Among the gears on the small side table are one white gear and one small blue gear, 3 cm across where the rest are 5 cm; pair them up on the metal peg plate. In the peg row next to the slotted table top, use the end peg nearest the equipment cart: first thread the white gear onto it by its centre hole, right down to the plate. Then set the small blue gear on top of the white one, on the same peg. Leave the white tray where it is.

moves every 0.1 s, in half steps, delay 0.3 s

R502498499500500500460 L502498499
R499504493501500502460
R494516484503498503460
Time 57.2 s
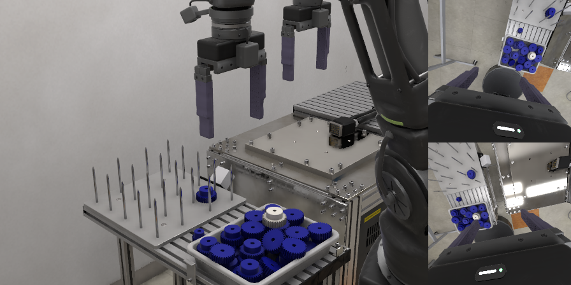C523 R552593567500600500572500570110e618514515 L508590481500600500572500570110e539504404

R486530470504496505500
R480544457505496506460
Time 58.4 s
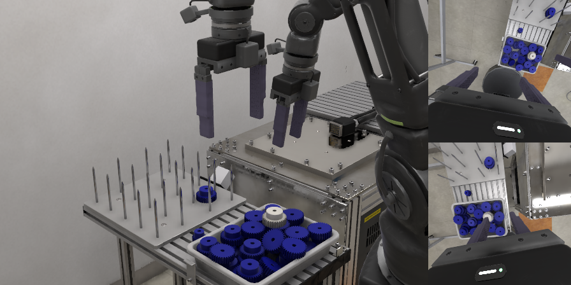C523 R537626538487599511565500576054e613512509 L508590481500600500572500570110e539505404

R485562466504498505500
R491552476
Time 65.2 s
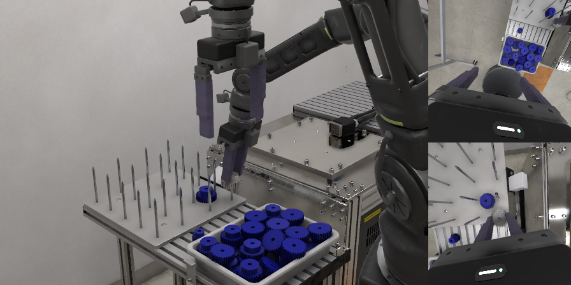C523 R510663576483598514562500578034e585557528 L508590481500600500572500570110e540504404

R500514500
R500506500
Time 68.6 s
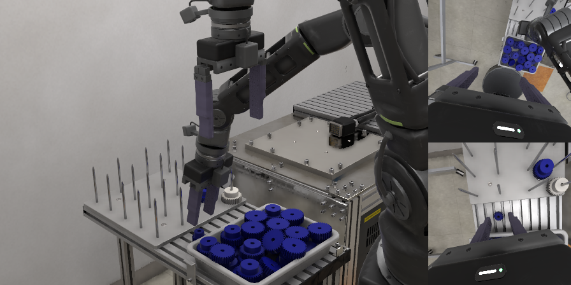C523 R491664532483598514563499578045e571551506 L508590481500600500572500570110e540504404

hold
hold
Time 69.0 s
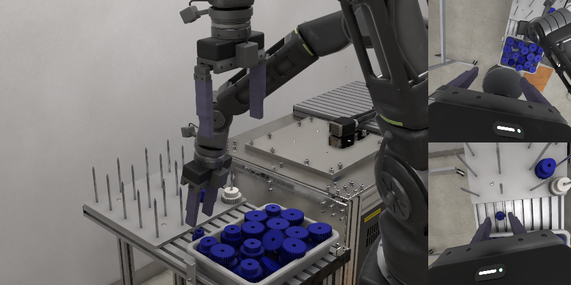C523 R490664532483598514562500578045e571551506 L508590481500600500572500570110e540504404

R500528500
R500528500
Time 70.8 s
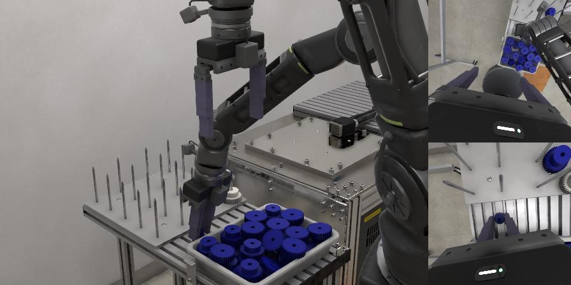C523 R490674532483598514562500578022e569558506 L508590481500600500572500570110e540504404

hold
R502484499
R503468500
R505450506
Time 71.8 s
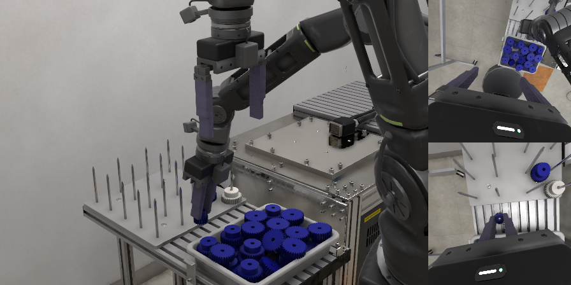C523 R492660537483598514562499578021e573549508 L508590481500600500572500570110e540504404

R539458585
R537464579
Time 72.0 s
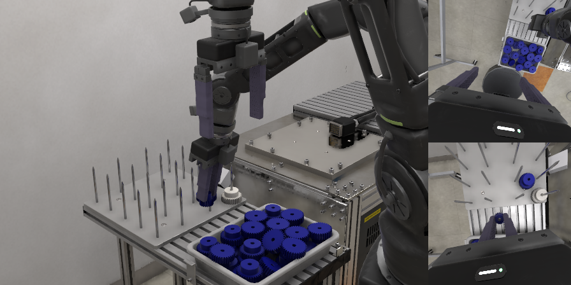C523 R497653547483598514562500578021e579544514 L508590481500600500572500570110e539504404

R533470571500500500500
R528482560
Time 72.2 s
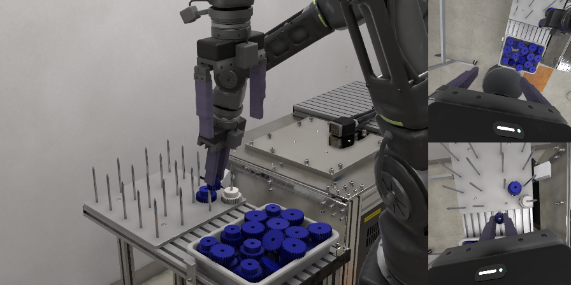C523 R501648557483598514562500578021e583543519 L508590481500600500572500570110e540504404

R524492548
R518498534
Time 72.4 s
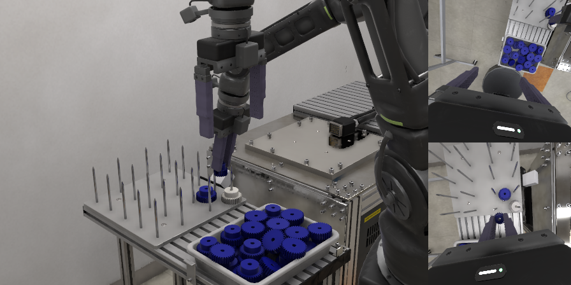C523 R505644565483598514562500578021e586543522 L508590481500600500572500570110e540504404

R512502524
R507502512
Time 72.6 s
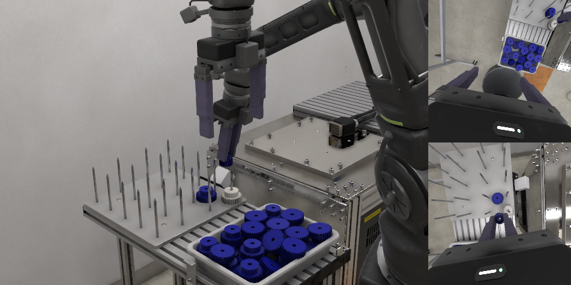C523 R508643571483598513562500578021e588544524 L508590481500600500572500570110e540504404

hold
R502498499
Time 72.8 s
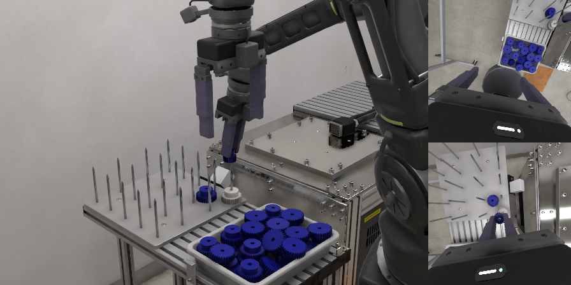C523 R509643574483598513562500578021e588544525 L508590481500600500572500570110e540504404

hold
hold
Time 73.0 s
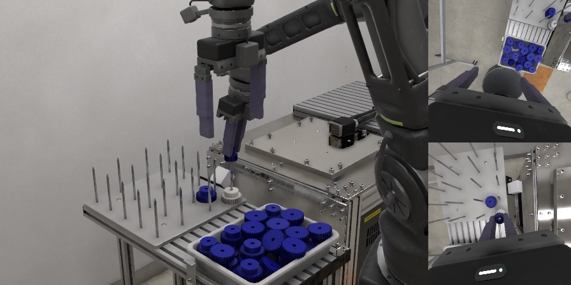C523 R510643576483598513562500578021e588545526 L508590481500600500572500570110e540504404

hold
R502506499
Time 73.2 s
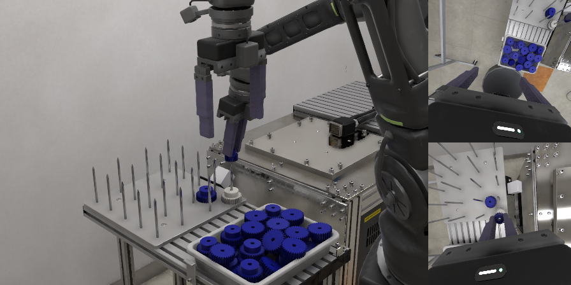C523 R510643576483598514562500578021e588545526 L508590481500600500572500570110e540504404

R502514499
R502516499
R502514499
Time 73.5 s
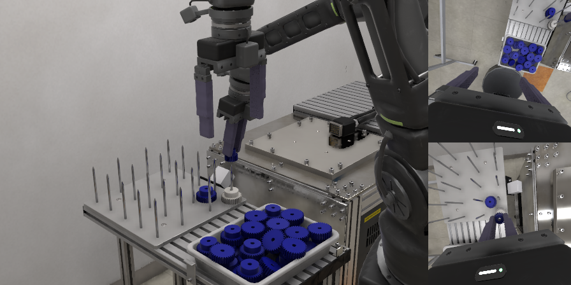C523 R510644576483598514562500578021e588545526 L508590481500600500572500570110e540504404

R502514499
R502516499
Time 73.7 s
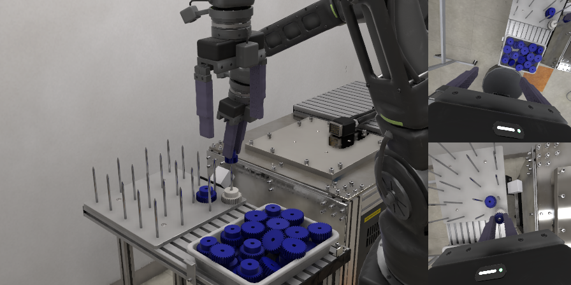C523 R510645576483598513562500578021e588546526 L508590481500600500572500570110e540504404

R502524499
R502532499
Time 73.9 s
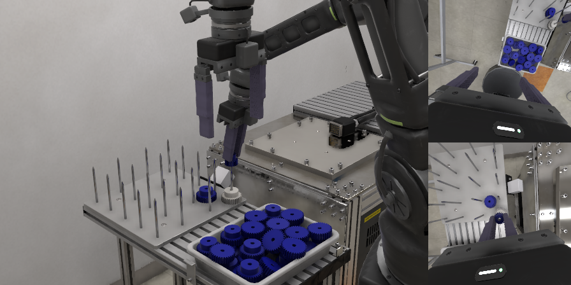C523 R510647576483598514562500578021e587547526 L508590481500600500572500570110e540504404

R500540500
R502546499
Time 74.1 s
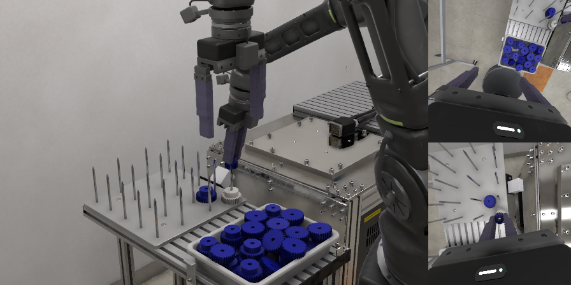C523 R510650576483598513562500578021e587548526 L508590481500600500572500570110e540504404

R502544499
R502534499
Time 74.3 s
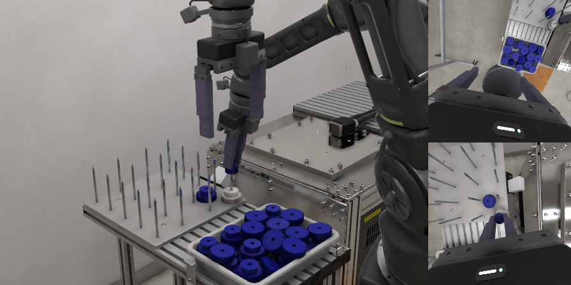C523 R510654576483598513562500578021e586551527 L508590481500600500572500570110e540504404

R500524500
R502516499
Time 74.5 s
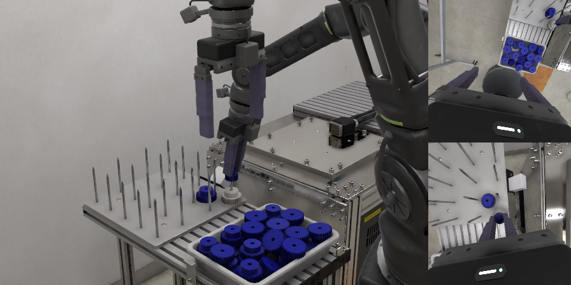C523 R510659576484598513562500578021e585554527 L508590481500600500572500570110e540504404

R502506499
hold
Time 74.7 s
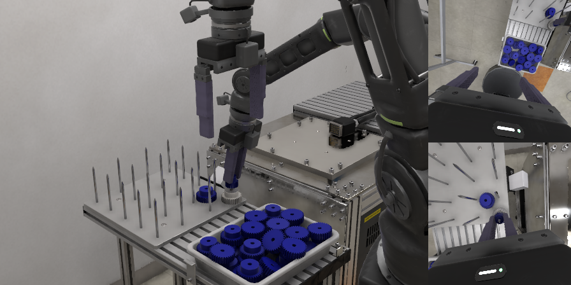C523 R510662576483598513562500578021e585555527 L508590481500600500572500570110e540504404

hold
R502500499500500500524
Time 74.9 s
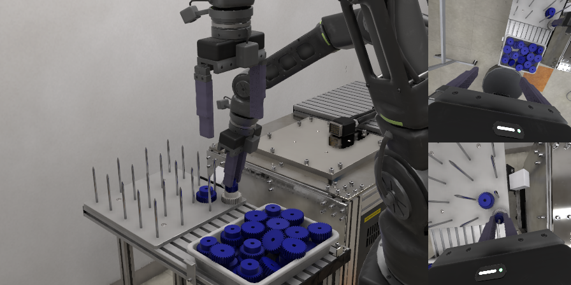C523 R510664576483598514562500578021e584556528 L508590481500600500572500570110e540504404

hold
hold
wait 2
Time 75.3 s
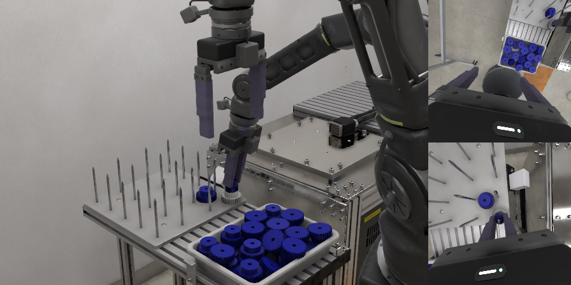C523 R510664576483598514562500578021e584556528 L508590481500600500572500570110e540504404

hold
hold
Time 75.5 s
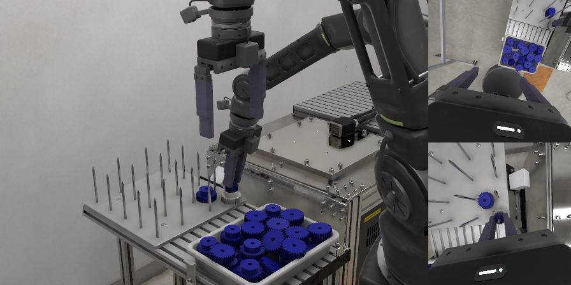C523 R510665576483598514562500578031e584557528 L508590481500600500572500570110e540504404

hold
R503492497
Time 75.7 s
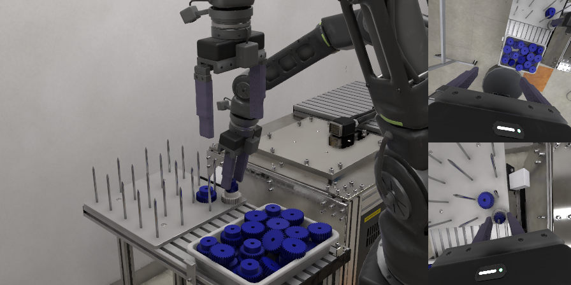C523 R510665576483598514562500578045e584557528 L508590481500600500572500570110e540504404

R506480495
R511466491
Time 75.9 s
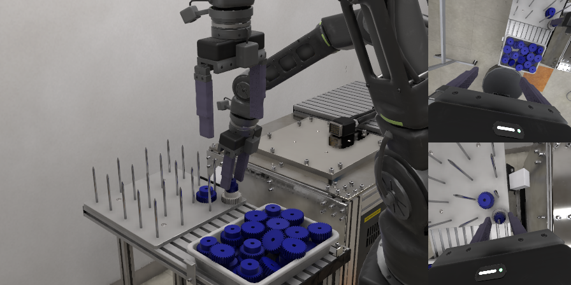C523 R510665576483598514562500578045e584557528 L508590481500600500572500570110e540504404

R519452485
R529442479
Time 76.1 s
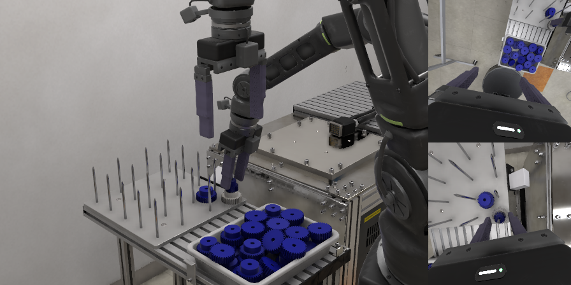C523 R510663575483598514562500578045e585555527 L508590481500600500572500570110e540504404

R540432470
R546430465e547426487
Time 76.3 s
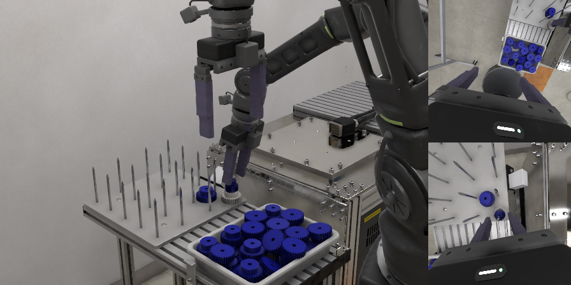C523 R512658574483598514562500578045e587549527 L508590481500600500572500570110e540504404

R546434465
R541442468
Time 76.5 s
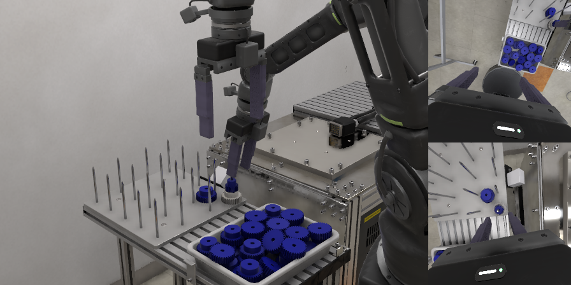C523 R515653572483598514562500578045e589545526 L508590481500600500572500570110e540504404

R534452472
R526464478
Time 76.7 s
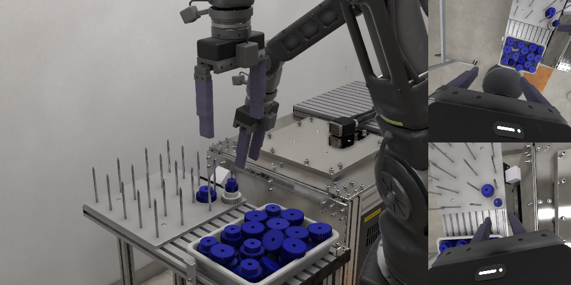C523 R521644567483597514562500578045e597532523 L509590481500600500572500570110e539505404

R519474485
R511484491
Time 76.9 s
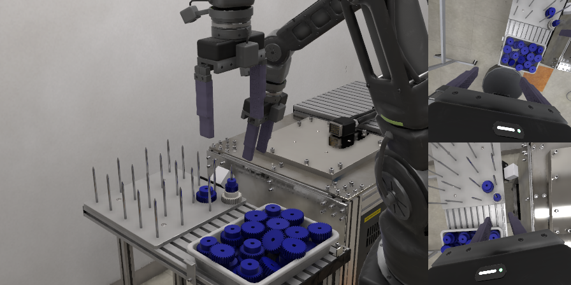C523 R525638564483597514562500578045e601527521 L508590481500600500572500570110e539505404

hold
hold
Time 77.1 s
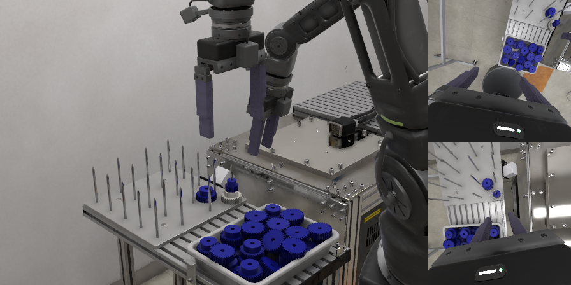C523 R527635562483598514562500578045e603524520 L508590481500600500572500570110e539505404

hold
hold
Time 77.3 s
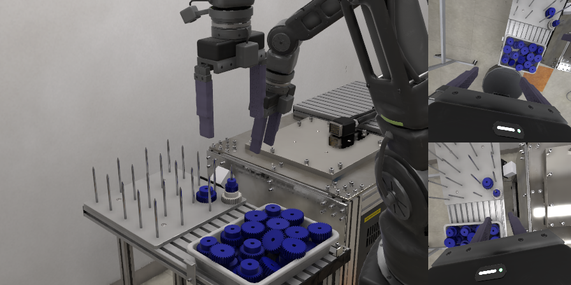C523 R527635562483598514562500578045e603524520 L508590481500600500572500570110e539505404

hold
hold
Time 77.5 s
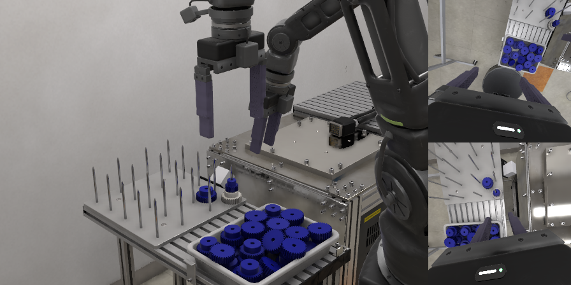C523 R527635562483598514562500578045e603524520 L508590481500600500572500570110e539505404

hold
hold
